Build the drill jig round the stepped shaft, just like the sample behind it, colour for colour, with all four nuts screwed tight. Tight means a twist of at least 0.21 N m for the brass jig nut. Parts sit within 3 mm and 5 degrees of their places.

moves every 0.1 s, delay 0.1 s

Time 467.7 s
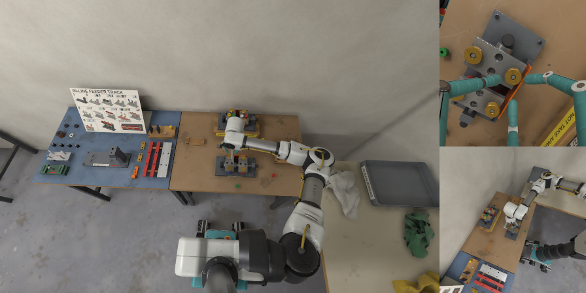C563 R525757372500600500509500600040t500474699i523513699m478513699e603676322

R571505532500517500500e530495481
R575517534500518500500
R575529535500518500500
R571542532500517500500
R563547529501515499500
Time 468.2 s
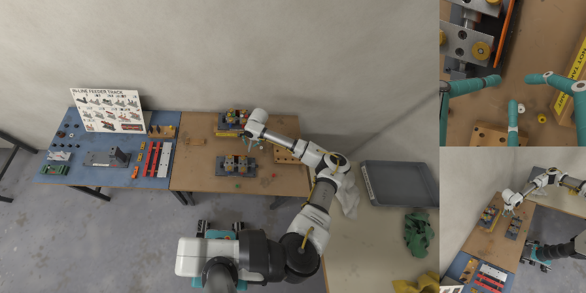C563 R555764386499600499534501594040t500474699i523513699m478513699e612677315

R546542520501511499500
R529530512501507499500
R513515506
hold
hold
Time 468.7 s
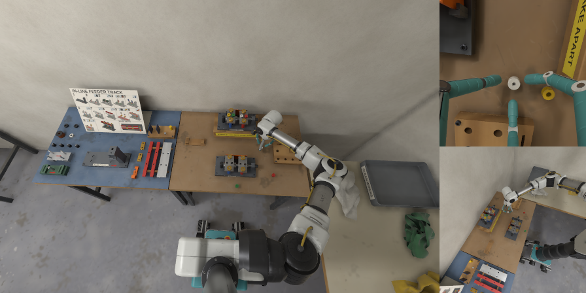C563 R572779393500600499546501589040t500474699i523513699m478513699e610682313

hold
hold
hold
R499501499t500503500i498499500m502498500e500498500
R499504499t500505500i496498500m504497500
R499508499
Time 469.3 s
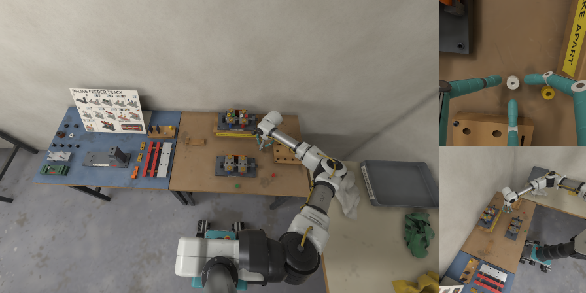C563 R572779394500600500546500589035t500477699i521512699m479512699e611682314

R498510499t500501500i499500500m501499500
R499510499t500505498i494497498m506496498
R499508499501500500500t500501500i499499500m501500500
Rt500502500i498498500m503498500
Rt500498501i502501501m498502501
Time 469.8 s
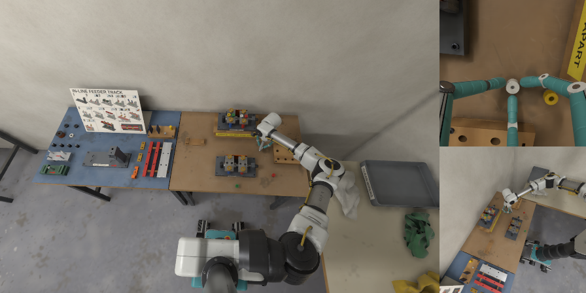C563 R572784394500600500546500589026t500481699i517510699m484509699e610684314

hold
R499499499i501501501
Rt500499500
Rt500502500i498499500m502498500
Rt500505500i495497500m504497500
hold
Rt500505500i496498500m504498500
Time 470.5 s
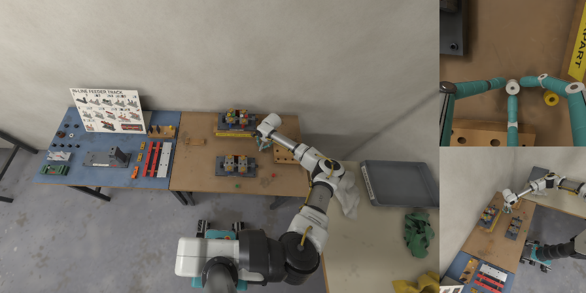C563 R572784394500600500546500589020t500484699i515508700m486508699e610684314

Rt500501500i499499500m501500500
Rt500505498i493496497m506496497
Rt500509497i487492495m512493495
Rt500511496i485491494m514492494
hold
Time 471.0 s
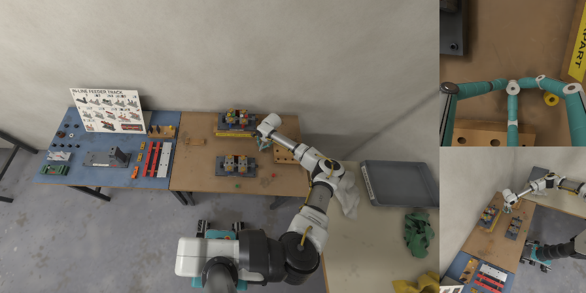C563 R572784394500600500546500589016t500486699i513507699m488507698e610684313

Rt500511496m514492495
R498497499i485491494
R496491497
R493482493i484491493m515491494
R482465483
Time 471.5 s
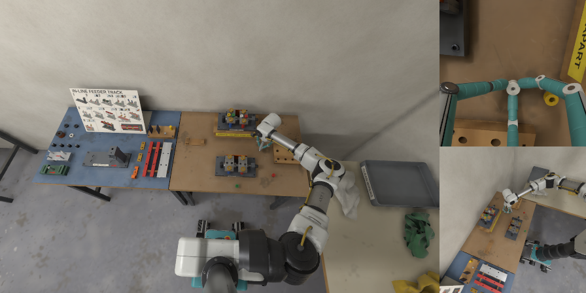C563 R571782393500600500546500589015t500487698i513507699m488507699e610683313

R470450472500501500500t500511496i484490493e517480494
R456441459
R446442449
R440454443
R440470443
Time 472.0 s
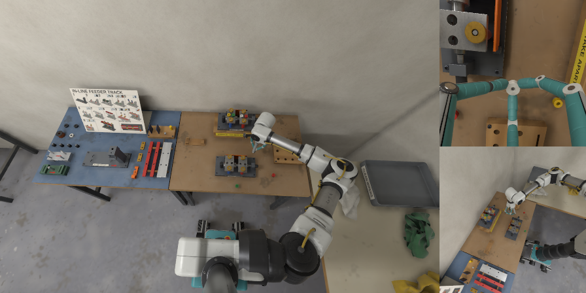C563 R553760377500600502547499588015t500486698i512507699m488507699e617676311

R445489448
R454503457e490508506
R468512470499501500500
R481515483
R491511492
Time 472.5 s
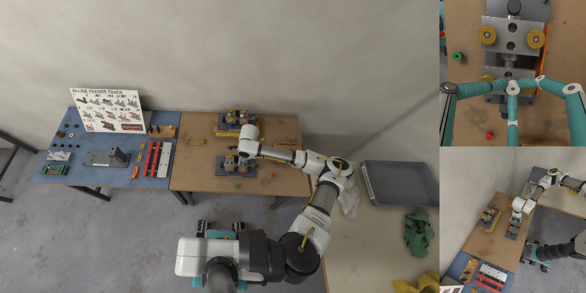C563 R535760360500600501547499588015t500486698i512507699m488507699e613679313

hold
hold
hold
R500502498
R500505498500500499500
R500506498
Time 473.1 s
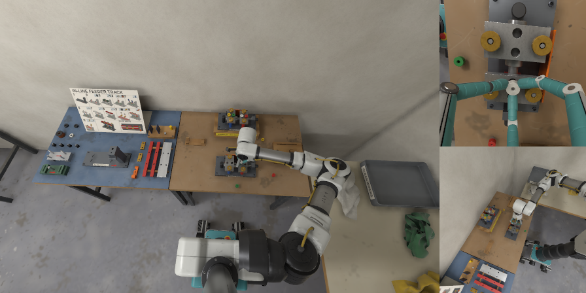C563 R535763359500600501547499588015t500486698i512507699m488507699e613680313

R500504499
R499502499
R499501499
R498501499
hold
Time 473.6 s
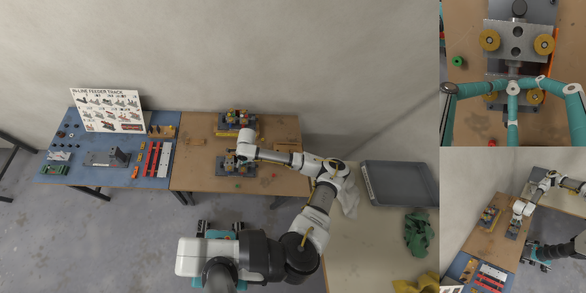C563 R535764360501600501547499588015t500486698i512507699m488507699e613681313

R498500498
R499500498
R499502498
R500504499
R499504499
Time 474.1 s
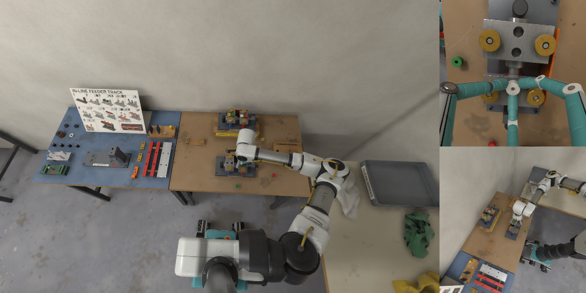C563 R535766359501600500547499588015t500486698i512507699m488507699e613681313

R499503499
hold
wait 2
Rt500508498i488493496m512493496
Rt500503499i496498499m504498499
Rt500499500i501500500m499500500
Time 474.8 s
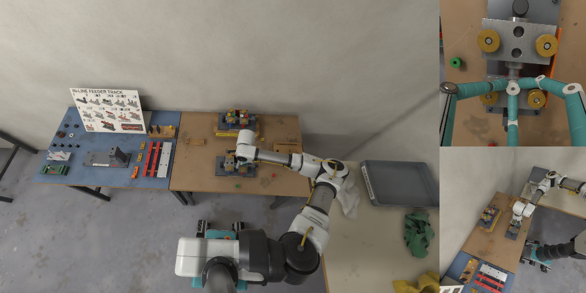C563 R535767359501600500547499588017t500486698i513508699m488507699e612682313

Rt500499500i501500500m499501500
Rt500498500i501501500m498501500
Ri501501500
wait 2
R499499500t500498500i501500500m498501500
Ri501501500
Rt500498501i501501500
R499499499i501501500m499500500
hold
Rt500499500
R499498499
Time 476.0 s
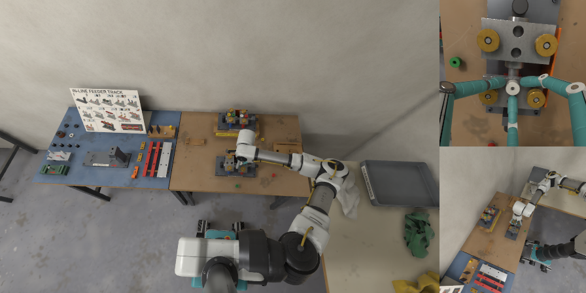C563 R535767359501600500547499588026t500481699i517510699m483509699e612682313

R499493499
R499486499
R502479498
R508477496
R522482493
R537490491
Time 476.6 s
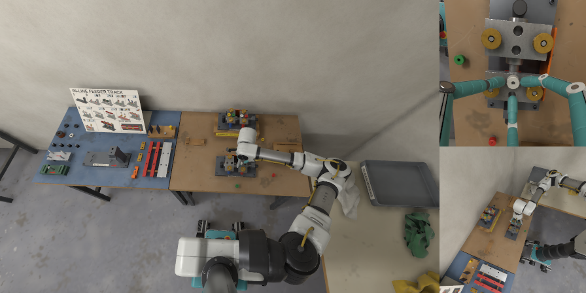C563 R537760359501600501547499588026t500480699i517510699m483509699e616679311

R554499486e539488464
R566506483e544488454
R573518481e544489448
R574529481
R571539482
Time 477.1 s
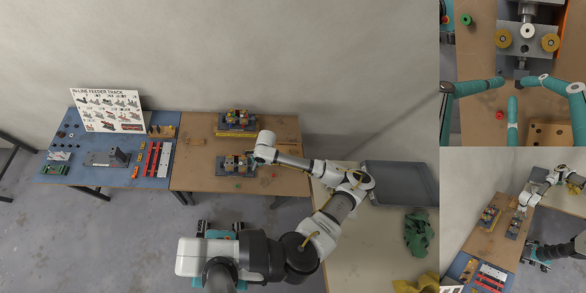C563 R562763353501600501547499588027t500480699i517510699m483509699e633675293

R564543483500500500500
R549536487
R533525490500500500500
R517513495
hold
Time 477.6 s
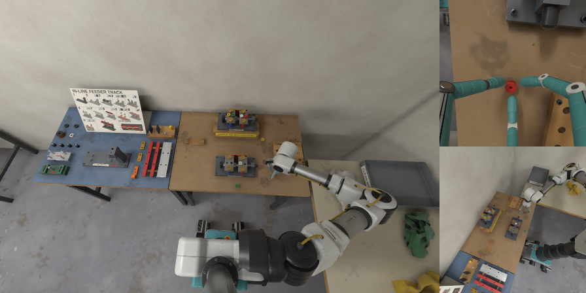C563 R584778348500600500547500588027t500480699i517510699m483509699e638675280

hold
hold
hold
R498503499t500499500i501500500m499501500
R498508499
R499513499
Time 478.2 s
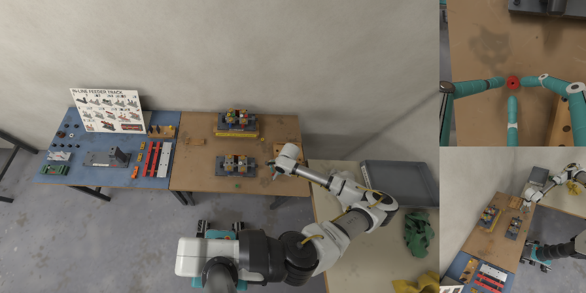C563 R585780347500600500548500588028t500479699i517510699m483510699e638676280

R499513499
hold
R499503499
hold
hold
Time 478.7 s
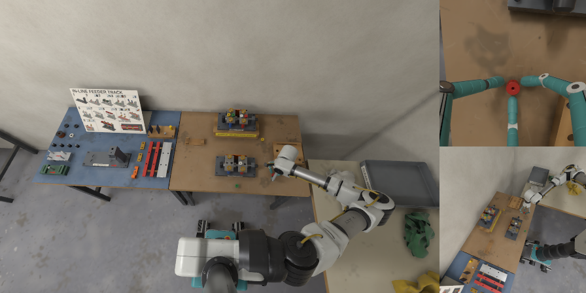C563 R586784347500600500548500588028t500479699i518510699m482510699e638677280

hold
Rt500505500i496498500m503498500
hold
Rt500505500i496498500m503498500
Rt500505500i496498500m504498500
Ri496498500
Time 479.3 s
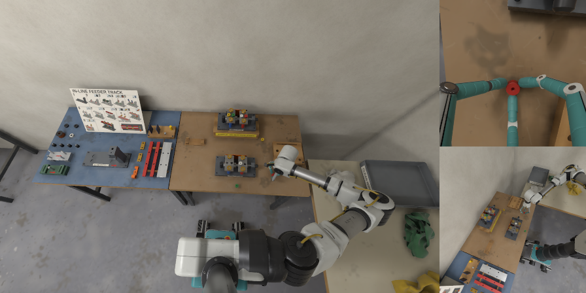C563 R586784347500600500548500588019t500485700i514508700m486508699e638677280

Rt500501500i499499500m500500501
Rt500505498i493495497m506496498
Rt500511496i486491494m513492495
Rt500514494i482489492m518490492
Rt500513495i483490493
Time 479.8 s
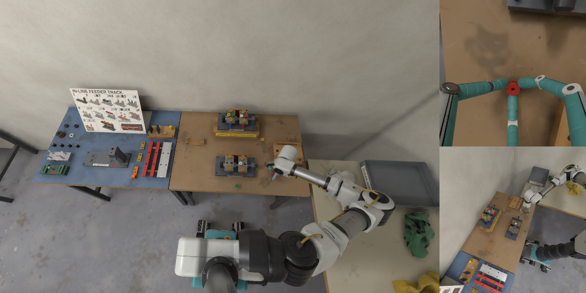C563 R586784347500600500548500588016t500487699i512507699m487508699e638677280

hold
hold
R497494500500499500500t500507498i487493495m510492496
R494487501500498500500
R482471504500495500500e499490508
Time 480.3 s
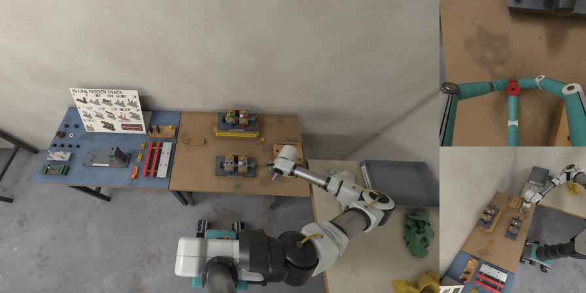C563 R585783348500600500547500588016t500487699i512507699m487507699e638677280

R465454508500490500500m511494496
R444444514500485500500
R428445518500480500500
R420458520499478500500e466498555
R419473521499478499500
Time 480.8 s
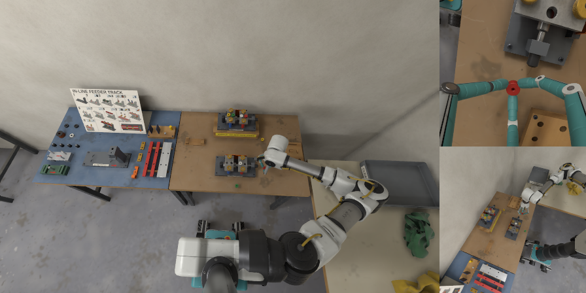C563 R562763354500600500526500597016t500487699i512507699m487507699e630674295

R430490518500481499500
R447501513500485500500
R468506507500491501500
hold
R495501500
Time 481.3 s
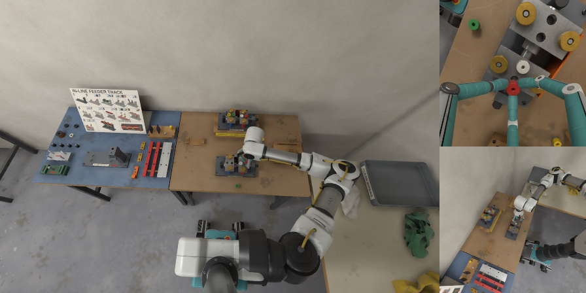C563 R542762359500600499506501600016t500487699i512507699m487507699e618677309

R499499499501499500500
hold
hold
hold
R499502498501500500500
R499504498502500499500
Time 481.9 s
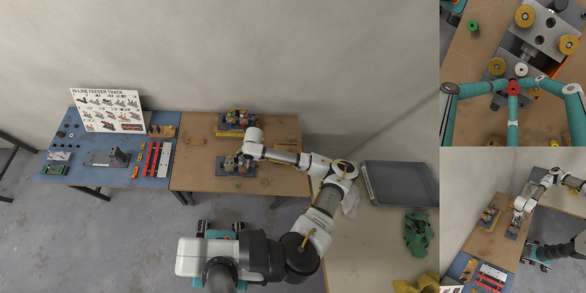C563 R542762359500600500505500600016t500487699i512507699m487507699e618677309

R499505498
R499504499
hold
R499501499
R498500499
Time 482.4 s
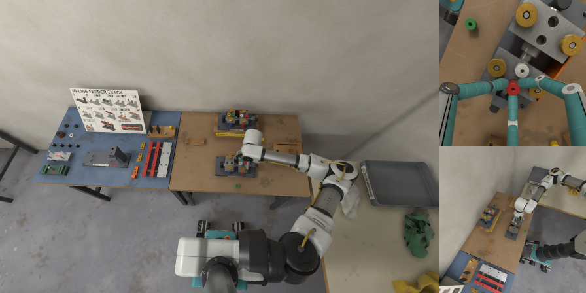C563 R542764359501600502505498600016t500487699i512507699m487507699e618678309

R498501499
hold
R499500498i488494495m511493495
R499501499
R499503499
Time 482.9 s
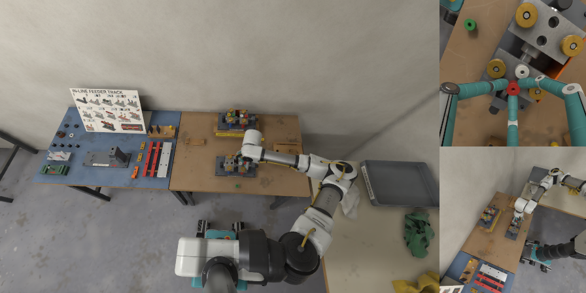C563 R542765359501600502505498600016t500487699i512507699m487507699e617679309

R499503500
hold
hold
hold
R499499499t500504499i494497498m506497498
Rt500499500i500500501m501500500
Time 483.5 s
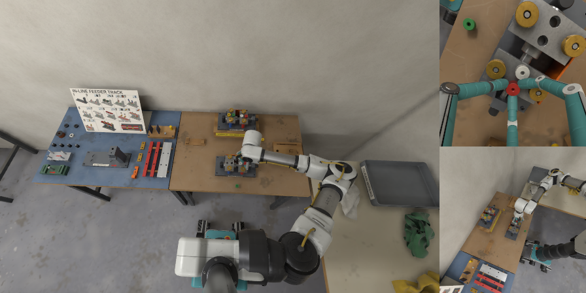C563 R542766359501600502505498600016t500486699i512508699m487507699e617679309

Ri501500500m499500500
Rt500499500i501501500m499501500
Rt500498500i502501500m498501500
Rt500498500i503501500
hold
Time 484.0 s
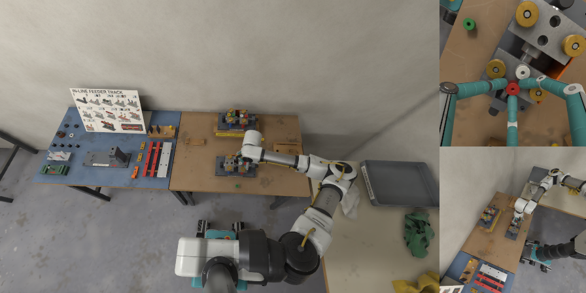C563 R542766359501600502505498600021t500484699i513509699m484508699e617679309

Rt500498500
Ri503500500
Rt500498500
Ri503500500
Rt500498500
hold
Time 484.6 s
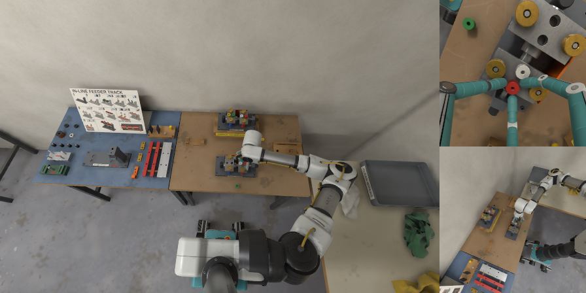C563 R542766359501600502505498600023t500483699i515510699m484509699e617679309

Rt500497500
Rt500497501
hold
hold
hold
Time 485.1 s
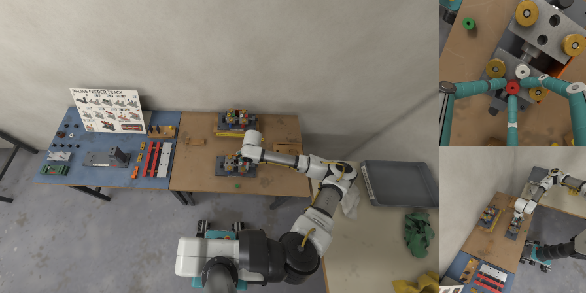C563 R542766359501600502505498600024t500483699i516510699m484509699e617679309

R498492498
R498486497
R496479492
R493479485i500499500
R487485470499501500500i500500501e505495497
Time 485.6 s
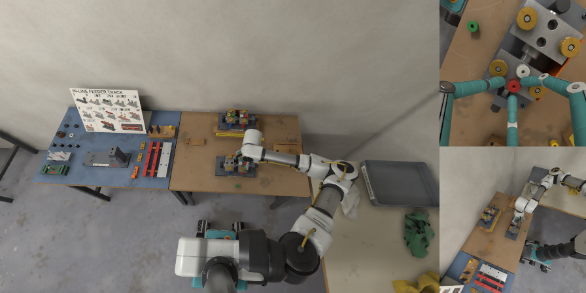C563 R541761357501600502505498600026t500480699i517510699m484509699e618677309

R480492455m499501500e504500496
R475499443e502506496
R474505439499500500500
R478517449
R484528463
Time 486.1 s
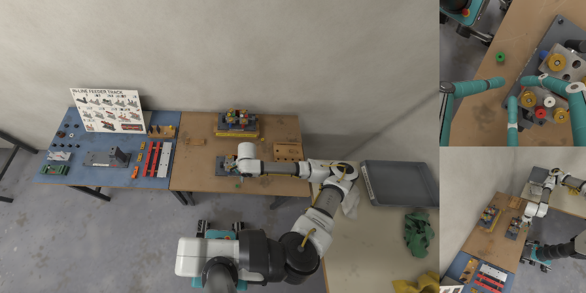C563 R532761336500600501506499600027t500480699i517510700m483510699e618681308

R491540479499500500500
R495544490
R498538497
R499527499
R499514500
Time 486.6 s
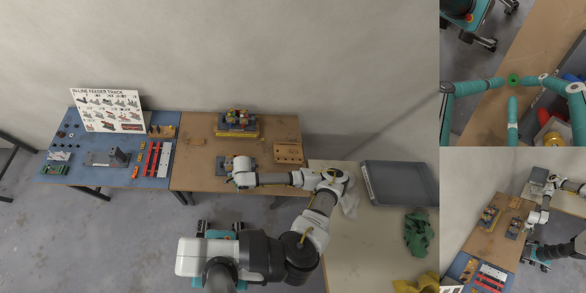C563 R530777331501600500506500600027t500480699i517510700m483510699e615690306

hold
hold
hold
R500504499t500499500i501501500m499501500e502497499
R500509499
R499512499
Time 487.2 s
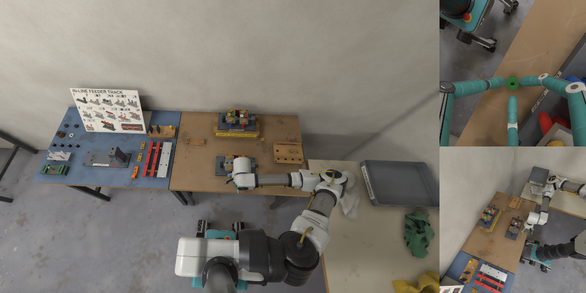C563 R530780331500600500506500600028t500480699i518510700m482510699e615691306

R499513499
R499509499
hold
hold
hold
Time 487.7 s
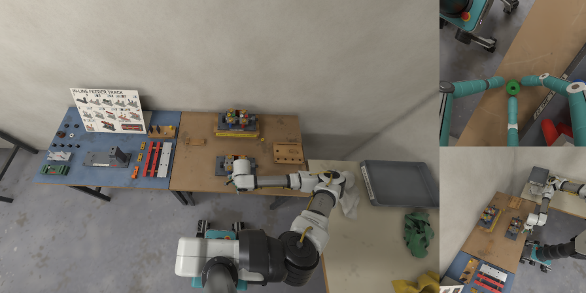C563 R530784331500600500506500600029t500479699i518511700m482510699e615693305

Rt500502500i497498500m502499500
Rt500505500i495497500m504498500
Ri495497500m504498500
Rt500505500i495497500m504498500
Rt500504500m504498500
Rt500501500i498499499m501499500
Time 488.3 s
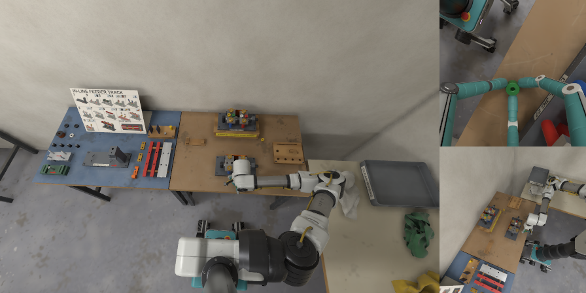C563 R530784331500600500506500600018t500485700i513508700m486508700e615693305

Rt500505498i492495496m507496497
Rt500510496i485491494m513492495
Ri487493495m512493495
Rt500509497
R499497500
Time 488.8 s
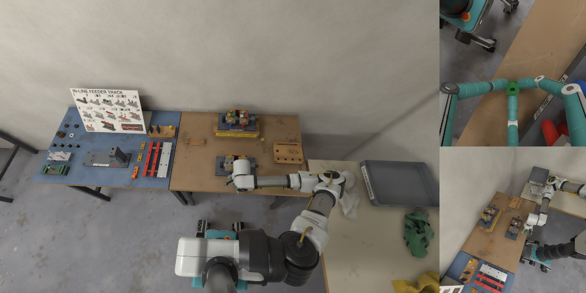C563 R530784331500600500506500600016t500486699i512507699m487508699e615693305

R499491500
R499482500
R499465500500499500500
R498450504500498500500
R494439516500493500500
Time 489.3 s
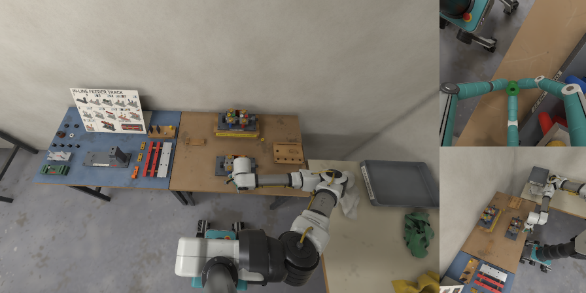C563 R529774331500600501505499600016t500486699i512507699m487508699e616689306

R491439530499487500500e495463523
R485450550499479500500i488492495m513493495e484464530
R482465563499473500500i489492496m512494496e475470532
R482485562500473500500e472483527
R485500551500478500500e475493520
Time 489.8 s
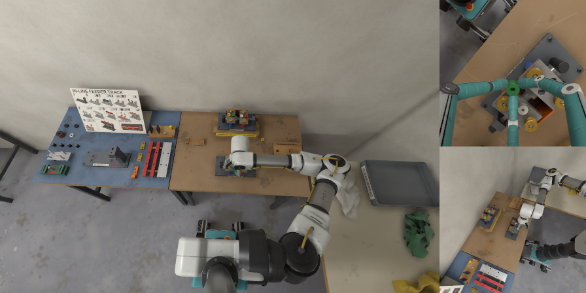C563 R524756352500600500475500597016t500486699i512507699m488508699e609675318

R490511532501486500500
R494514516501492500500t500508497i487493495m511493495
R498511505
hold
hold
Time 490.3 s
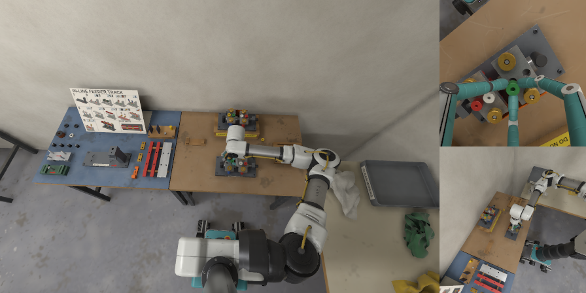C563 R522760360500600500462500593016t500486699i512507700m488508699e604677321

hold
Rt500508498m510493496
hold
R498502499501500501500
R498504498502500502500
R499505498
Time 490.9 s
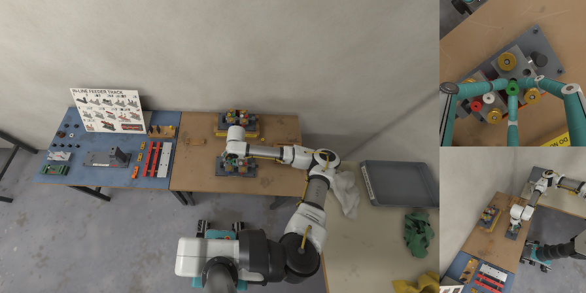C563 R522761360499600500462499593016t500486699i512507699m487507699e605677320

R500504498
R499503499
hold
R498501500
R498500499
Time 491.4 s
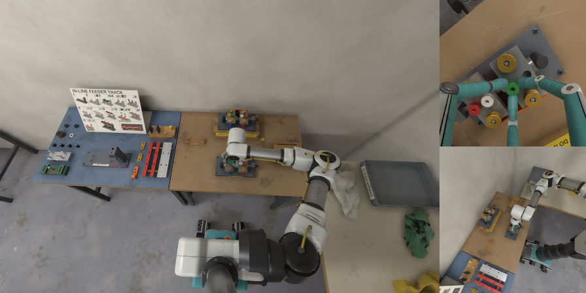C563 R522763360498600502462498593016t500486699i512507699m487507699e605678319

hold
R499500498
R499502499
R499504499
R499504499
